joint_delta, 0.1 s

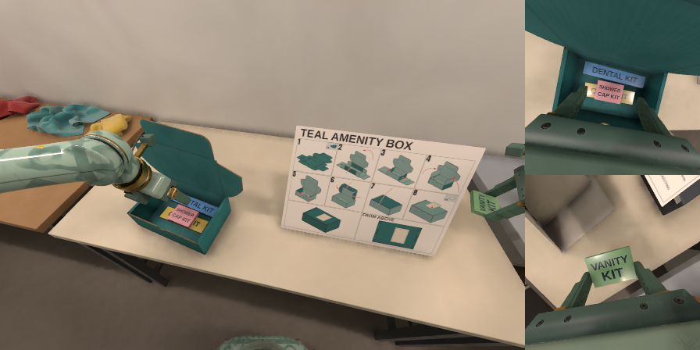R joints 107 82 -114 74 128 -85 -41, 435 -591 904, 9 13 -99, 82 -57 0, 74. L joints 97 63 -104 124 88 -74 66, 462 241 911, 31 -14 -94, -38 -93 1, 86. Torso joints 302. Base. Head 0 49. Camera 158 0 1335, 66 0 -75, 0 -100 0

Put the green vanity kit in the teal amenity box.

R501498502494504491500491 B500500500
